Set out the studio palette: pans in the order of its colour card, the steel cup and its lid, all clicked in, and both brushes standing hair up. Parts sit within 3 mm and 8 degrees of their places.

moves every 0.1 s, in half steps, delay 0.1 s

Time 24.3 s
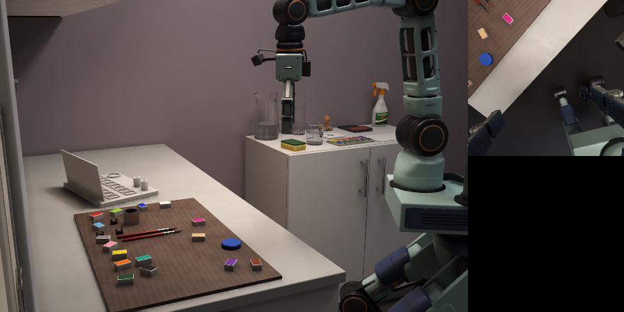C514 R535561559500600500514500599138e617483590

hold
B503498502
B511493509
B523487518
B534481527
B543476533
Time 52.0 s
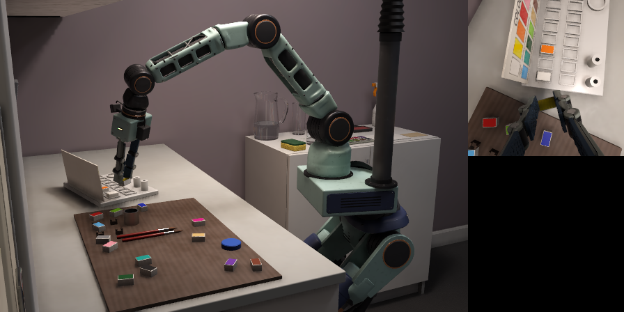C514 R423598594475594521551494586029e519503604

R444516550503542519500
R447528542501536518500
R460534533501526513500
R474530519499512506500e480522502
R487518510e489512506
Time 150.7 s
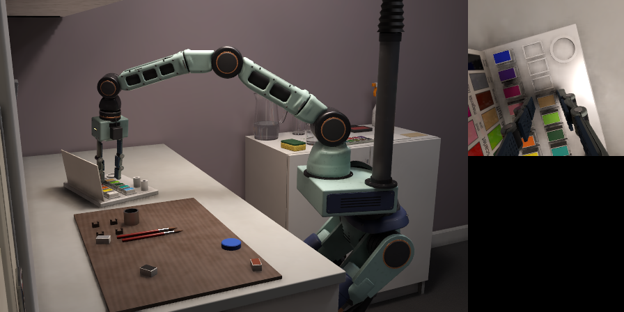C514 R403608632490599511577500564043e496524624

R528468466499494497500
R544478443500490496500
R558486423501488494500
R567494411501486492500
R572498405500484491500
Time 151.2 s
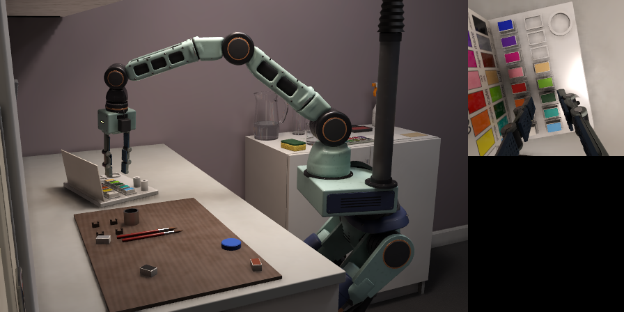C514 R414602618492599510571498570043e504514620

R573500401500482491500
R573500403500480491500
R573502403498480488500
R575502402498480488500
R572502405498480490500
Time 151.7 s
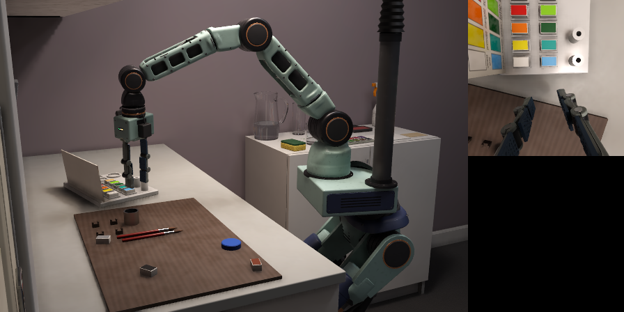C514 R434602592498600509557493582043e514505611

R573500403498478490500
R573500403497478488500e515494480
R573502403497476488500e511498479
R572502405496476489500e511500474
R573502403496478489500
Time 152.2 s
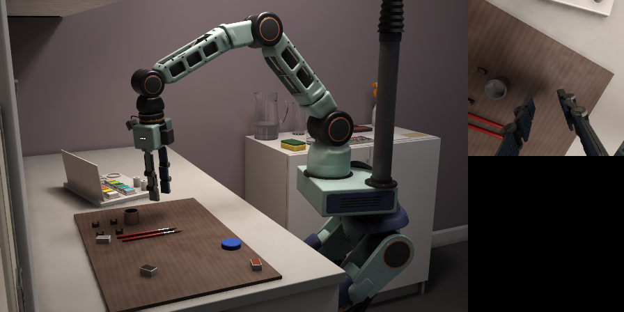C514 R455602565506600508537490592043e520502604

R572500405496478489500
R573502403496478489500
R573502401495478491500
R573500403495478491500
R575500402493478491500
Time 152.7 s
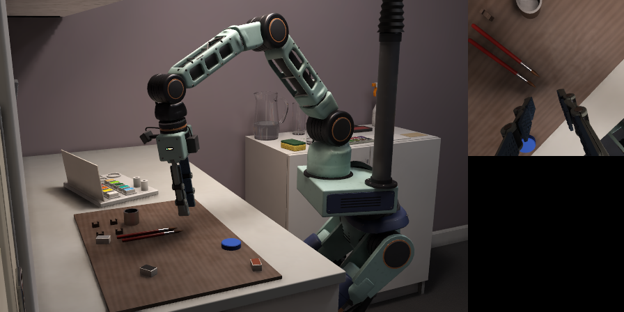C514 R475602539513599507516491598043e523504595

R573502403493480491500
R573502403495480491500
R574502399495480491500
R572502405494482493500
R571502407492484492500
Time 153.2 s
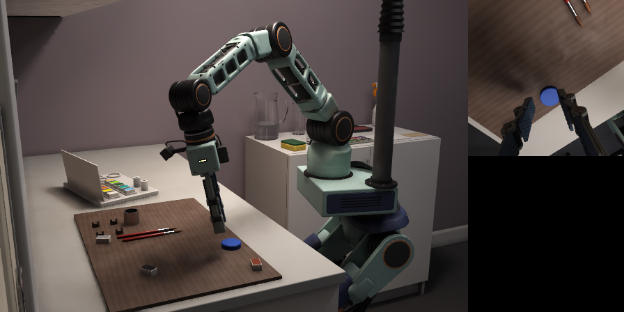C514 R495603512520598506496495600043e524510582

R566504413494486493500
R558508423495488496500
R546514439497492497500
R531518459496496498500
R516518479
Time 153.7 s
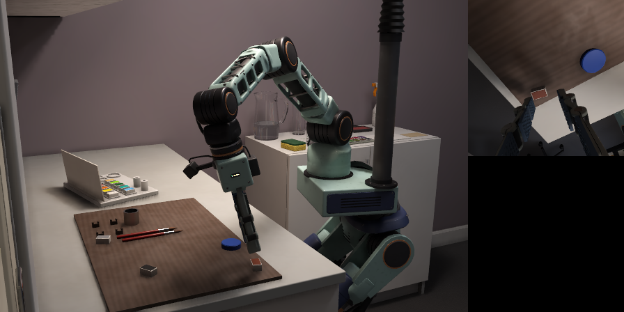C514 R511606491523597505485499599043e527520567

R506508492
hold
hold
hold
R502512501
R502526501
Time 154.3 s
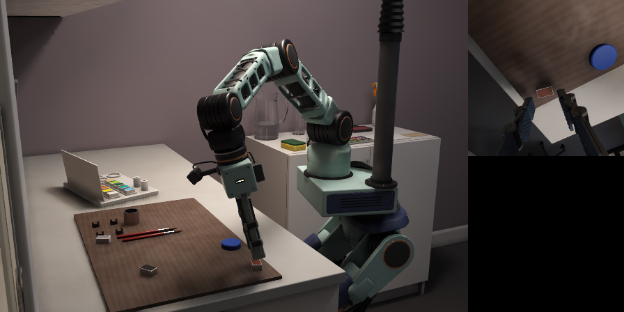C514 R512607490523597504485500599043e527520567

R502528501
R502522501
R502512501
hold
hold
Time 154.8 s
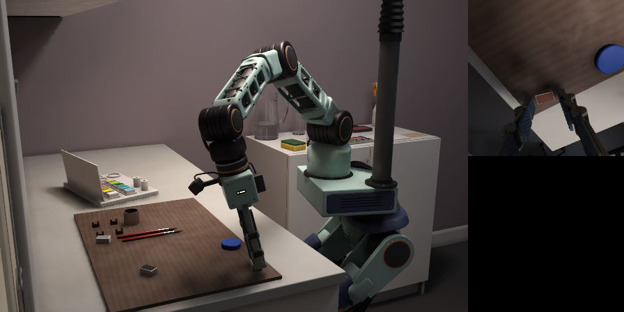C514 R513612490524597504485500599043e527522566

hold
R500500500500500500476
hold
hold
hold
hold
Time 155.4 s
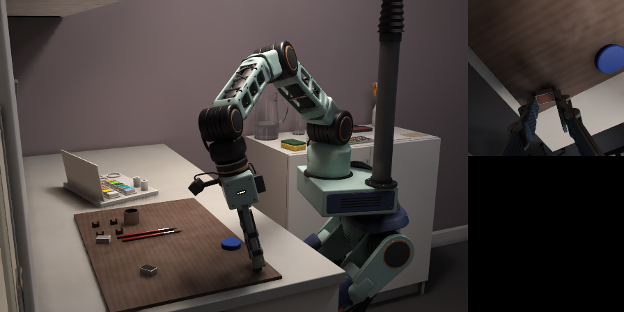C514 R513612490523597504485500599029e527522566

hold
hold
hold
R499490502
R498470504
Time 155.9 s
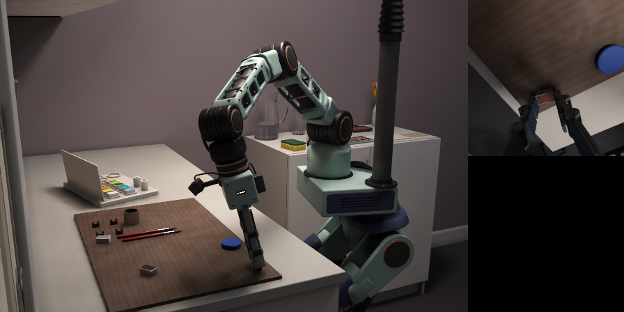C514 R513612490524597504485500599029e527521566

R488460517500496500500
R471466537499488502500
R452476560497482501500e480472546
R438484582497474503500e475468559
R428492595496468505500
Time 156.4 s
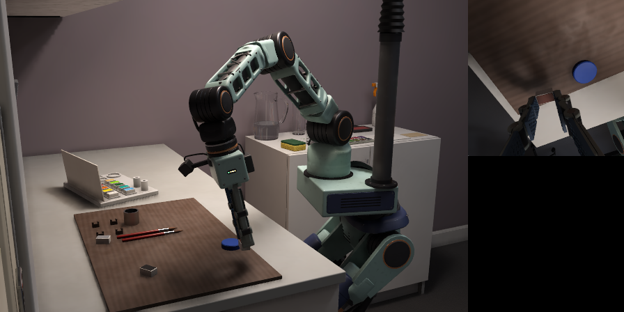C514 R503604503521598505472501596029e524514576

R426496596496464505500
R424498600498462506500
R424498600498460506500
R424498600498458506500
R423498602498456504500
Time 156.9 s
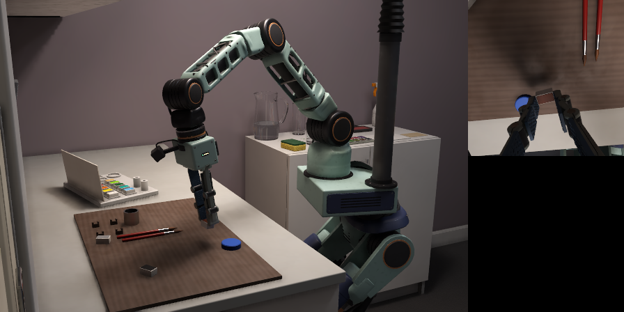C514 R484603527515599507442503582029e520508590

R424500600500454504500
R424498600499452506500
R425498598499452506500
R424498600500452504500
R425500598502452505500
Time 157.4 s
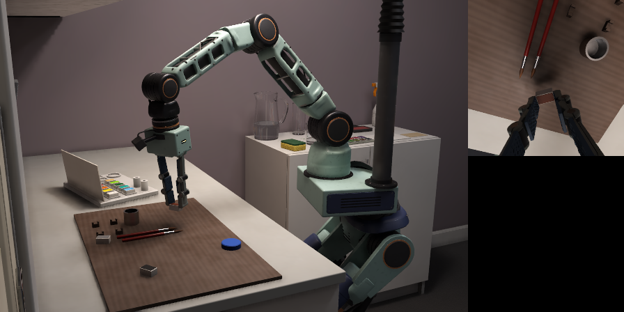C514 R463603555507599510413501549029e517504604

R424498600502452505500
R424498600503452503500
R424500600505450504500
R425500598505452504500
R425498598506454502500e479516548
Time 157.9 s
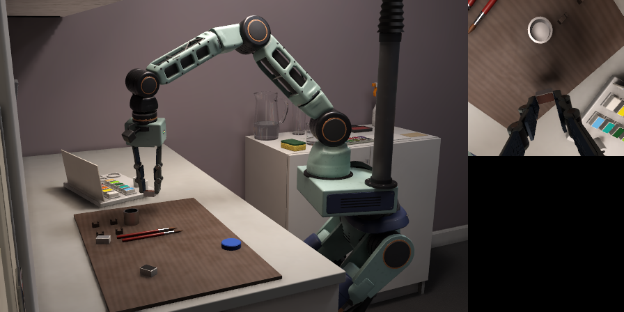C514 R442603582499599514400498505029e513505617

R424498600506454502500e477520549
R424500600507456503500
R424498600507458503500
R423498602507458503500
R424500600507460503500
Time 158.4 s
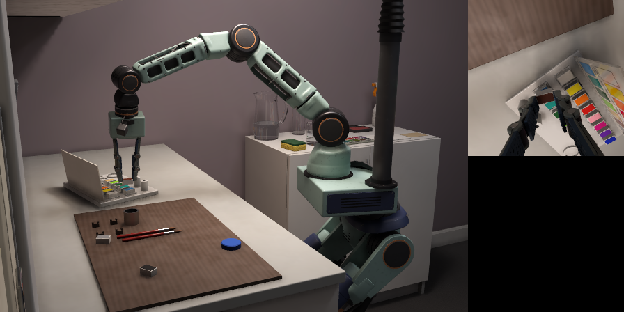C514 R419602612490598517408498461029e505513631

R421500601507464503500
R428504591506468501500
R438506578506474501500
R451510564506482502500
R466518544503490503500
